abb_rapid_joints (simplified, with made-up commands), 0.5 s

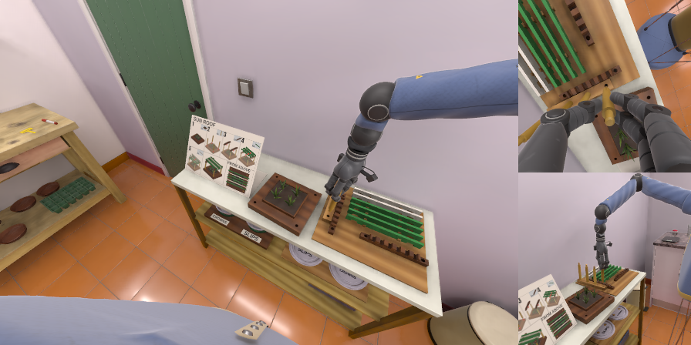R joints 111 21 -116 113 -66 11 32, 673 -20 185, 0 0 -100, -85 53 0, 7, tips 0 -14 177, 15 18 178, -15 14 177. Torso joints 748. Base. Camera 130 33 746, 63 33 -71, 46 -89 0
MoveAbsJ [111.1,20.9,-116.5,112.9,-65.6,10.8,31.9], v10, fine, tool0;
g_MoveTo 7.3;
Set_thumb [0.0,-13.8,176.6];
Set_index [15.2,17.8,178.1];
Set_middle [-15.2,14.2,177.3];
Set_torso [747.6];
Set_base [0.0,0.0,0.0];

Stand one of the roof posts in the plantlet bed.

MoveAbsJ [114.3,15.0,-112.5,106.0,-68.6,18.2,31.9], v200, fine, tool0;
g_MoveTo 0.0;
Set_thumb [0.0,-5.8,173.6];
Set_index [15.2,8.8,175.6];
Set_middle [-15.2,10.2,176.3];
Set_base [0.1,0.3,0.0];
